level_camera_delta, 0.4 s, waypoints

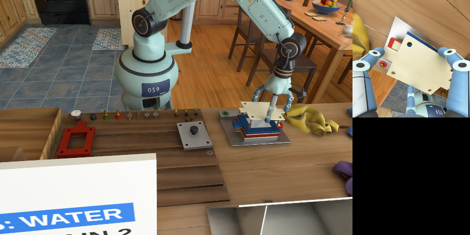R 386 552 751, 0 100 0, -99 0 -13, 124, tips 0 -70 147, 61 34 146, -62 34 146. Base. Camera 681, 3 63 77, 100 -5 0

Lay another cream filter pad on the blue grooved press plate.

R501511500500500500485t500500500i495499501m505500501 B500500500
